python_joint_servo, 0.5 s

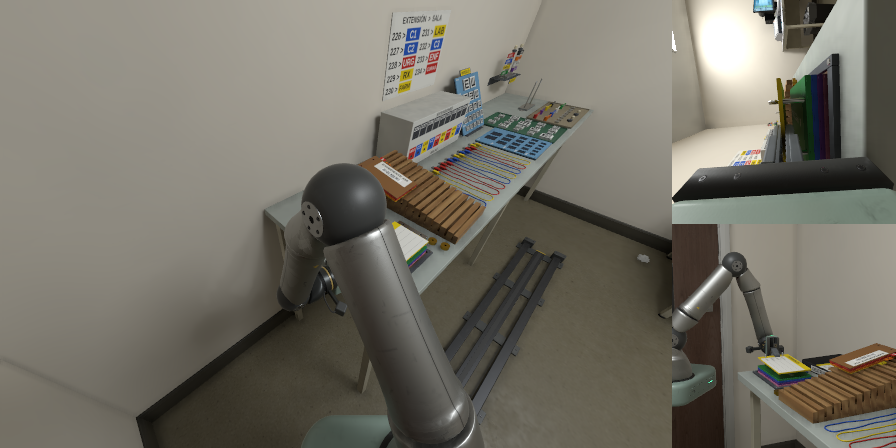R joints -32 36 8 127 97 -94 73, 461 59 61, 52 -86 -5, -4 3 -100, 5. Torso joints 370. Base. Head 0 42. Camera 16 150 588, 74 0 -67, 0 -100 0
arm.servo_j([-0.562, 0.635, 0.140, 2.217, 1.688, -1.643, 1.273])
arm.gripper.move(0.005)
torso.move(0.370)
base.move(0.000, 0.000, 0.000)
head.move(-0.001, 0.732)

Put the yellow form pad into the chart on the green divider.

arm.servo_j([-0.556, 0.640, 0.145, 2.215, 1.692, -1.623, 1.270])
arm.gripper.move(0.000)
